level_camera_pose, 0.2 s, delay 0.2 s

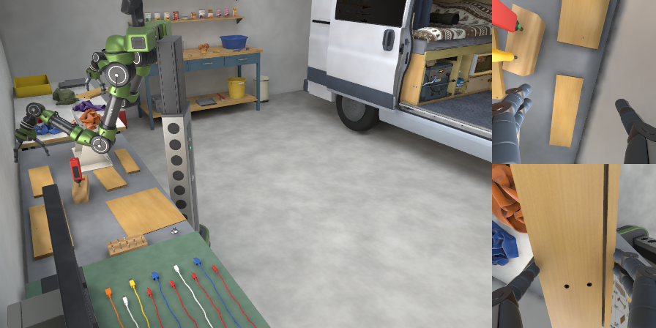R -1022 695 2613, -2 100 -4, 96 1 -27, 103, tips 0 -58 145, 12 61 147, -12 61 147. L -1080 807 1800, 3 100 -4, -82 1 -57, 125, tips 0 72 145, 12 -70 147, -12 -71 146. Base. Camera 1045, 0 43 90, 100 1 0
R244674903498600496596501473103t500500500i500500500m500500500 L230702700503600496418501443125t500500500i500500500m500500500 B500500500

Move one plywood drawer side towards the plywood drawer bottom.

R245673903498600496596501473088t500553490i500452497m500454497 B460566566
